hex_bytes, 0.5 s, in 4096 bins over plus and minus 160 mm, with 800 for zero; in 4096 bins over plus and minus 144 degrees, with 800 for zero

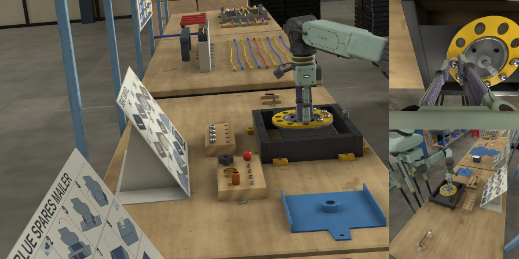R 274 508 1716, 0 100 0, 1 0 100, 17. Base. Camera 614, -3 29 96, 100 9 0

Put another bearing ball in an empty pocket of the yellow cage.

8037F7869800800800C4E800800800
